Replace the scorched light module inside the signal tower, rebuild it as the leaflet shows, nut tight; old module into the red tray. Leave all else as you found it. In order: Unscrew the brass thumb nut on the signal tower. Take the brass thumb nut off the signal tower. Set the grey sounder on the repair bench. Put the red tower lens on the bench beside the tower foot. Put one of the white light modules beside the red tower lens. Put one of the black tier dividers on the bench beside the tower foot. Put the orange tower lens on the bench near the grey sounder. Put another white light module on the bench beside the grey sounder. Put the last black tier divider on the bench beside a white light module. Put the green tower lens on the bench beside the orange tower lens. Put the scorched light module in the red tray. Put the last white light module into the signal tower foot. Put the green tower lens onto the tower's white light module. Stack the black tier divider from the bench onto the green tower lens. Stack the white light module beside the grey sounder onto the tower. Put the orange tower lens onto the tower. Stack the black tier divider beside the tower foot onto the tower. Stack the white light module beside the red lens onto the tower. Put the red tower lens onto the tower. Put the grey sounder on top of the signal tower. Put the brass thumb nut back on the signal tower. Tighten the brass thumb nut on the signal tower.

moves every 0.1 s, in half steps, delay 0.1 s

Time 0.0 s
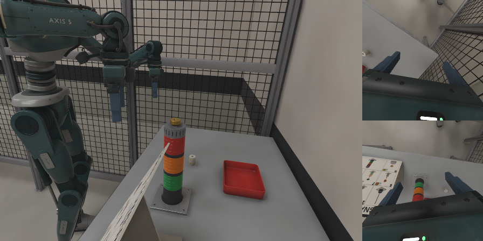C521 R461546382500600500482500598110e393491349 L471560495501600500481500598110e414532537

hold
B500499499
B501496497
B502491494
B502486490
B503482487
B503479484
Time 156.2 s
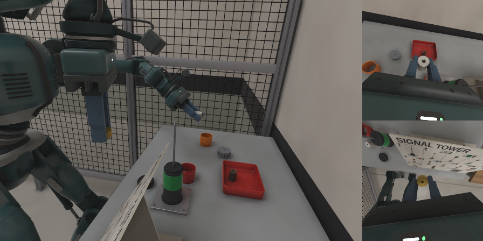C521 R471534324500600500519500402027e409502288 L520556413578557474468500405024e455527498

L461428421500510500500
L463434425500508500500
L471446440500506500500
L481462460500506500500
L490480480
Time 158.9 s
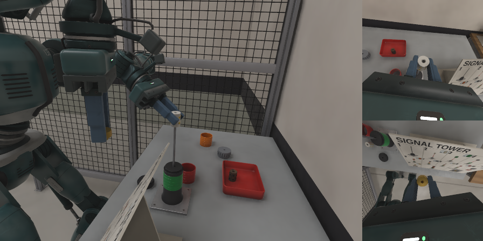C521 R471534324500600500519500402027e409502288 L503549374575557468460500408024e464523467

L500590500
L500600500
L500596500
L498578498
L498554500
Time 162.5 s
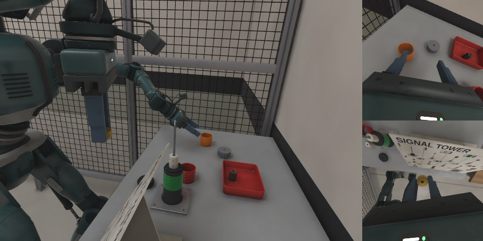C521 R471534324500600500519500402027e409503288 L527589459582557507509500400078e441536515

L525510552500490500500
L512506526
L504502508
hold
hold
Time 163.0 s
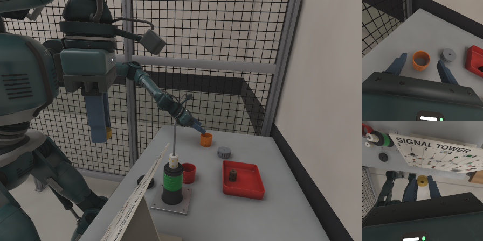C521 R471534324500600500519500402027e409503288 L532591469581558512515500401078e440536516

hold
L512514502
L526530504
L532548507
L530556504
L524552504
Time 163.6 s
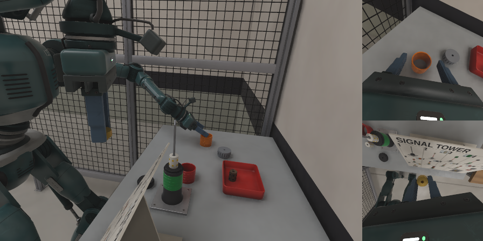C521 R471534324500600500519500402027e409503288 L537598470581558512515500401078e444540511

L516542502
L508524502
L502508500
hold
L498500500500500500467
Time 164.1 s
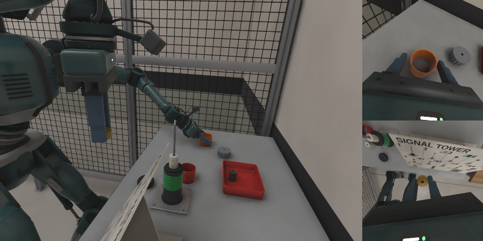C521 R471534324500600500519500402027e409503288 L540606470581557512515500401078e445543509

L500500500
hold
hold
hold
hold
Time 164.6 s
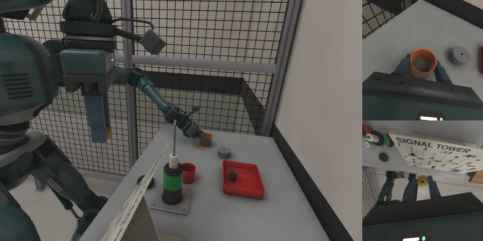C521 R471534324500600500519500402027e409503288 L540606470581557512515500401056e445543509

L500496500
L500480500
L500458500
L502428500
L500406498
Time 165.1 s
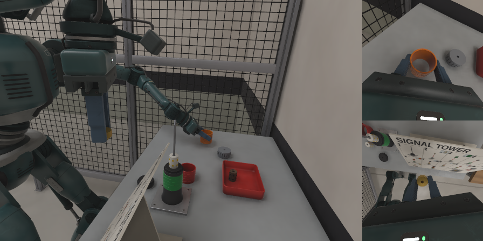C521 R471534324500600500519500402027e409503288 L540597470581557512515500401056e444539511

L496400486500502500500
L490406470500506500500
L481418446500512500500e504462502
L475426428500514500500
L469434416500516500500
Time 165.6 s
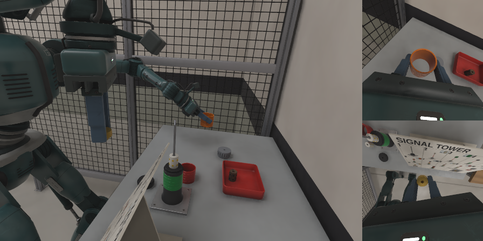C521 R471534324500600500519500402027e409503288 L536573459582557506507500400056e444529513

L467442411500518500500
L467446409500518500500
L467444407500518500500
L467446409500518500500
L467444409500520500500
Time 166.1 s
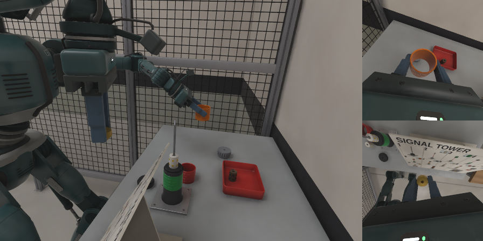C521 R471534324500600500519500402027e409503288 L527558435582557493491500400056e449524507

L467446411500518500500
L465444409500518500500
L465444409498518500500
L465446409498520500500e523466452
L465446409500518500500
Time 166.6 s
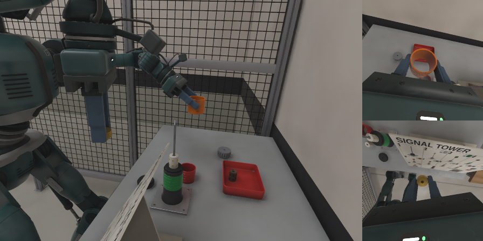C521 R471534324500600500519500402027e409503288 L518544411579557478474500403056e456517496

L465448409500518500500
L465454407500516500500
L463464405500514500500
L462474401
L463488407500504500500
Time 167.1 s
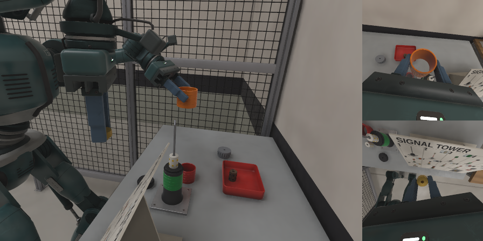C521 R471534324500600500519500402027e409503288 L508533386576558469462500408056e462511478

L471496426
L481500450
L490502474
hold
hold
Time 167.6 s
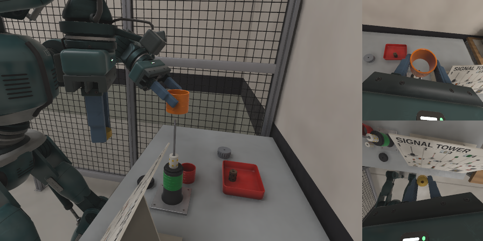C521 R471534324500600500519500402027e409503288 L503533374575558468461500408056e463509466

hold
hold
L498518500
L498542500
L500572500
L500592500
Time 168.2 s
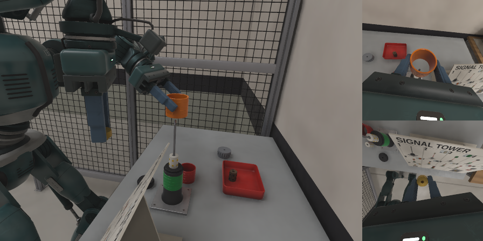C521 R471534324500600500519500402027e409503288 L503539374575558468461500408056e464514466

L498604500
L496602500
L496600500498502500500
L498594500
L500572502500500500500
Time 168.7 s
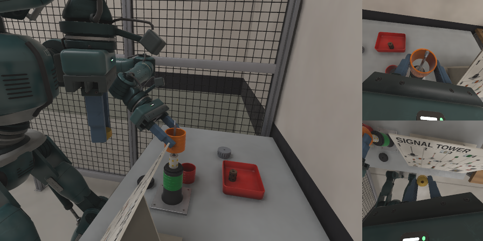C521 R471534324500600500519500402027e409503288 L503566374575557467460500408056e464528466

L498550500
L498536500
L498528500
L500514500
hold
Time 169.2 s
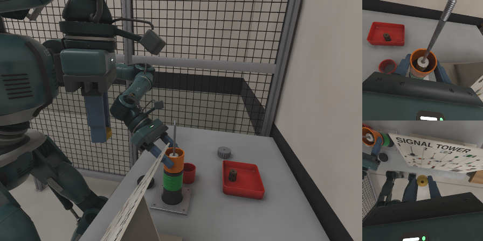C521 R471534324500600500519500402027e409503288 L503577374575557468461500408056e464533466

hold
L500504500500500500522
hold
L500502500
hold
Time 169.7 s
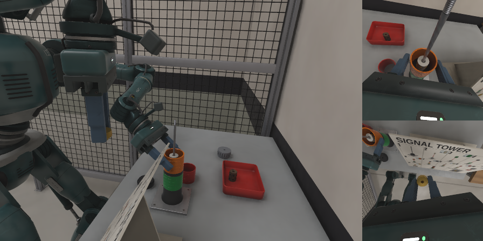C521 R471534324500600500519500402027e409503288 L503578374575557468461500408075e464534466

hold
hold
L492496504
L478488510e500490508
L460480519e500486514
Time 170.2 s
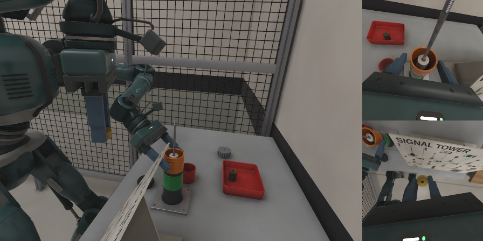C521 R471534324500600500519500402027e409502288 L501577375575557468461500408078e464533467

L442476525e500486518
L433492533e498498520
L433518537500498500500e496514518
L437546539
L443566539500496502500
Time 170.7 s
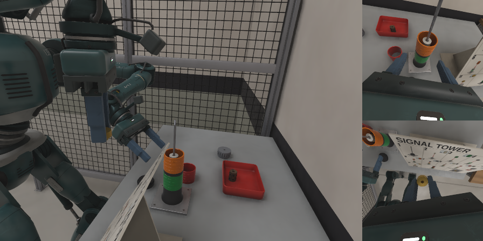C521 R471534324500600500519500402027e409503288 L484579384576557468461500408078e463535472

L447574539
L449576539500496500500
L455566533
L466550525500498500500
L480528514500498500500
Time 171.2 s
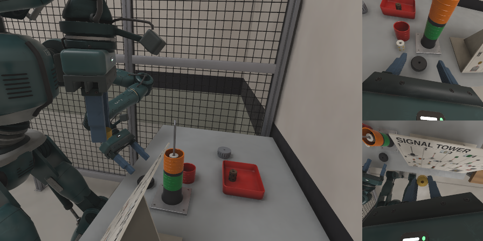C521 R471534324500600500519500402027e409502288 L472596393576557470464500407078e459546475

L492512506
hold
hold
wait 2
L510510496
L520522492
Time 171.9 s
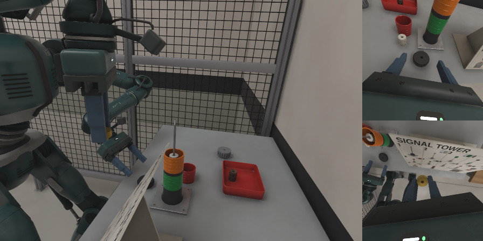C521 R471534324500600500519500402027e409502288 L471598393577557471464500407078e459548475

L528536490
L532542489
L526540490
L516530492
L508516496
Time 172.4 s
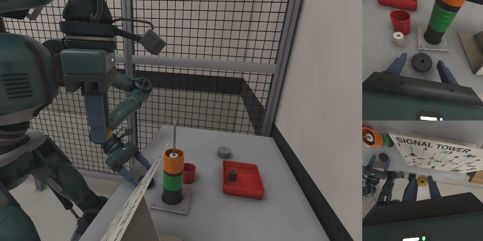C521 R471534324500600500519500402027e409502288 L478607391577557471465500406078e458551474

hold
hold
L500500500500500500467
hold
hold
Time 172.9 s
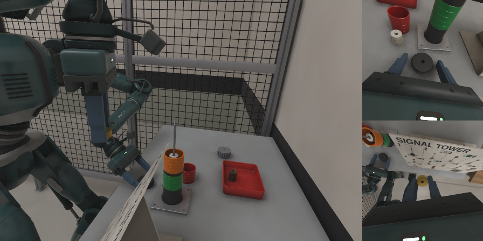C521 R471534324500600500519500402027e409502288 L479609391577557471464500407065e458551474

hold
hold
hold
L500498500
L500482500
L500462500
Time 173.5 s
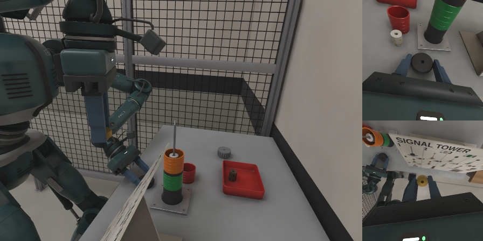C521 R471534324500600500519500402027e409502288 L479608391577557471464500407055e458551474

L502436500e514458506
L502414500e516446506
L504402500e514444510
L504400498
L510400494
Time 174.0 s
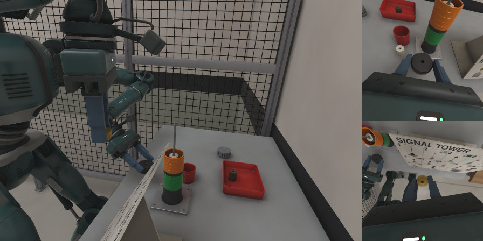C521 R471534324500600500519500402027e409502288 L479588391577557471464500407055e462538476

L512400490500502500500
L514402490
L516402488500502500500
L518402488500502500500
L518404488500504498500
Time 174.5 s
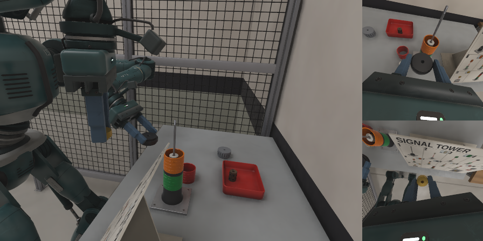C521 R471534324500600500519500402027e409502288 L483561388576558469463500407055e463523476

L518406488
L518410488500502500500
L514428490
L508452494
L504476498
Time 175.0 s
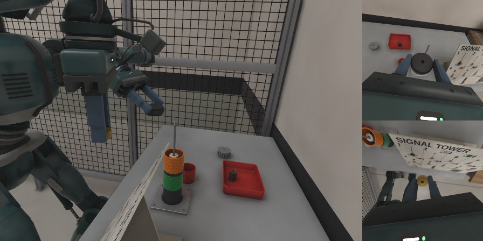C521 R471534324500600500519500402027e409502288 L486539385575558468461500408055e462512476

hold
hold
hold
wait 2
L514500490
L528500478
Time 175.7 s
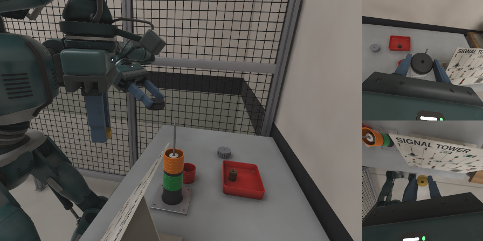C521 R471534324500600500519500402027e409502288 L487537385575557468461500408055e462512475

L549500465
L561502459
L555506461
L542510469
L522518482
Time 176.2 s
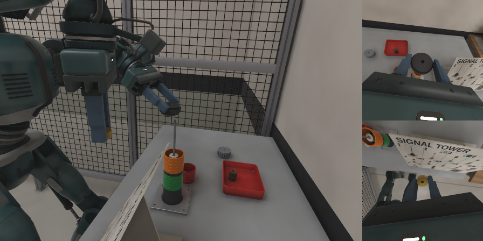C521 R471534324500600500519500402027e409502288 L500538376575558468461500408055e464513467

L508524494
L500526500
L500524502
L500520500
hold
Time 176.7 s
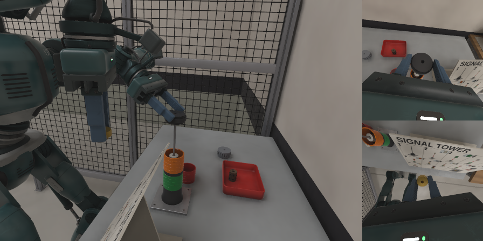C521 R471534324500600500519500402027e409502288 L502544374575557468461500408055e464517467

hold
L500518500
L500542500
L500574500
L500588500500502500500
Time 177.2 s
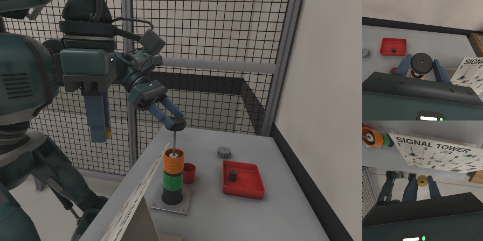C521 R471534324500600500519500402027e409502288 L502550374575557468461500408055e464521467

L500582500
L500558500
L500542498
L500532498
L500516500
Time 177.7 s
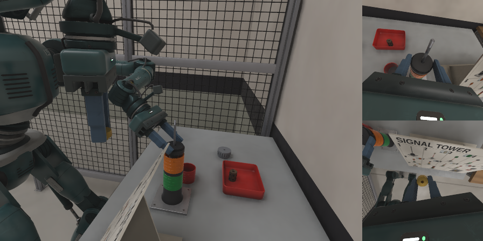C521 R471534324500600500519500402027e409502288 L502567374575557468460500408055e464530467

L500506500
hold
hold
L500506500502500500523
hold
hold
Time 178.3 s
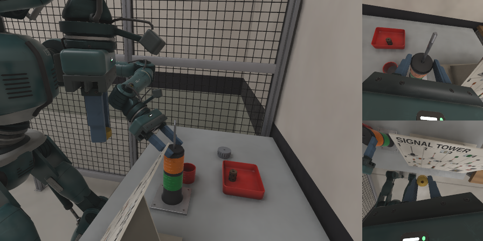C521 R471534324500600500519500402027e409502288 L502569374575557468460500408064e464530467

hold
L500498500
hold
L490494504
L472488512
